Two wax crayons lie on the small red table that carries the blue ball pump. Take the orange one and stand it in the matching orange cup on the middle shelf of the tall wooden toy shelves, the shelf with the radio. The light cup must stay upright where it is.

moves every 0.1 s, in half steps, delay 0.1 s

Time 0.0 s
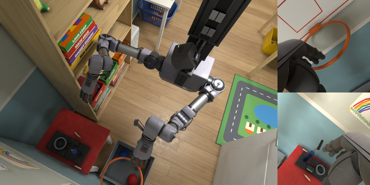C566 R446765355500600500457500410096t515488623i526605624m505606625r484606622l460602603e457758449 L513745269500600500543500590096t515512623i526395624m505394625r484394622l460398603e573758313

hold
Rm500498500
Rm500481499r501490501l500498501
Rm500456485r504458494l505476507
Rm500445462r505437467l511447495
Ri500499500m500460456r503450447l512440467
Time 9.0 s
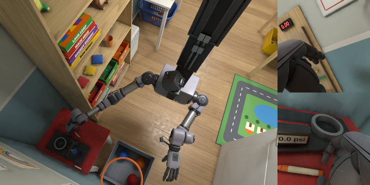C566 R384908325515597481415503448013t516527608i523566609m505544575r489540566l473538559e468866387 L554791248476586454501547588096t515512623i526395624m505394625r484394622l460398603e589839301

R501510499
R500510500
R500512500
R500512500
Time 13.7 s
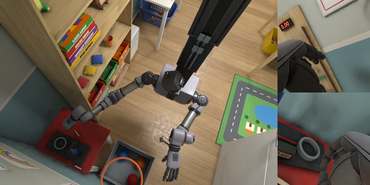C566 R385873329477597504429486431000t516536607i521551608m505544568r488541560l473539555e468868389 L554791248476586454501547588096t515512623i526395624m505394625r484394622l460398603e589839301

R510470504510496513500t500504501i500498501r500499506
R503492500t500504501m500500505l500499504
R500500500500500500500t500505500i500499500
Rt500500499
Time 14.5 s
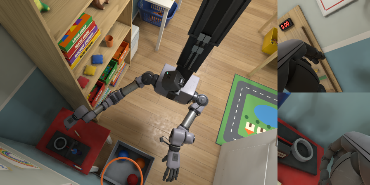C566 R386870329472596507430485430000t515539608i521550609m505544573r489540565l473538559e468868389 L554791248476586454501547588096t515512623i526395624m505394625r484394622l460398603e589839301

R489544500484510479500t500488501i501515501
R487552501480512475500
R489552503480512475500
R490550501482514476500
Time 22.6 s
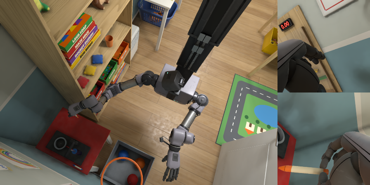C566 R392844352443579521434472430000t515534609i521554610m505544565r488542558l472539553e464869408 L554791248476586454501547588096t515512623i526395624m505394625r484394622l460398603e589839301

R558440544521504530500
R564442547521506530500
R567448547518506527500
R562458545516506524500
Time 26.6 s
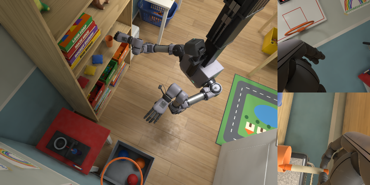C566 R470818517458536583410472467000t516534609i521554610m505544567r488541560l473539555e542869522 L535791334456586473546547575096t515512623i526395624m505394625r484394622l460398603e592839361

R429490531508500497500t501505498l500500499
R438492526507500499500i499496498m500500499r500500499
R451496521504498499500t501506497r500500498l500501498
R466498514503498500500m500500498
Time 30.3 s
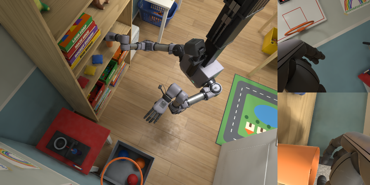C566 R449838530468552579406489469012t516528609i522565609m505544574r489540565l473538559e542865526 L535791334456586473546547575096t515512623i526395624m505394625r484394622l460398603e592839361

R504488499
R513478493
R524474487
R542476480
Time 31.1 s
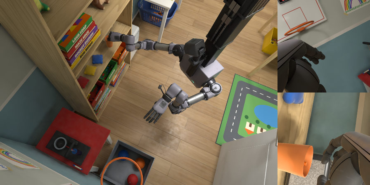C566 R465831523468552579406489469011t516528609i522565609m505544574r489540566l473538559e544865530 L535791334456586473546547575096t515512623i526395624m505394625r484394622l460398603e592839361

R565492469
R551494474
R537496483
R524498490
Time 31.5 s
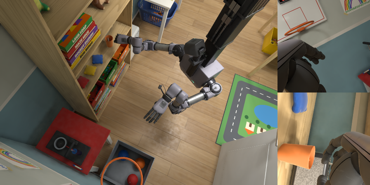C566 R476830517468552579406489469011t516528609i522565609m505544574r489540566l473538559e544867528 L535791334456586473546547575096t515512623i526395624m505394625r484394622l460398603e592839361

hold
hold
R500500500
hold
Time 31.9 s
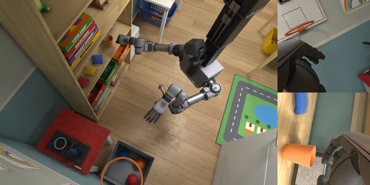C566 R480829516468552579406489469011t516528609i522565609m505544574r489540566l473538559e543868526 L535791334456586473546547575096t515512623i526395624m505394625r484394622l460398603e592839361

hold
hold
hold
hold
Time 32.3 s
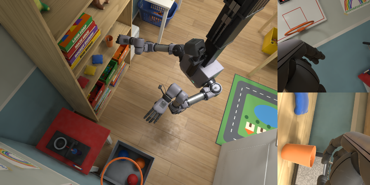C566 R480829516468552579406489469011t516528609i522565609m505544574r489540566l473538559e543868526 L535791334456586473546547575096t515512623i526395624m505394625r484394622l460398603e592839361

hold
hold
hold
hold
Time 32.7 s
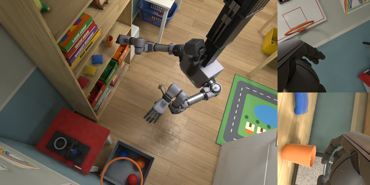C566 R480829516468552579406489469011t516528609i522565609m505544574r489540566l473538559e543868526 L535791334456586473546547575096t515512623i526395624m505394625r484394622l460398603e592839361

done
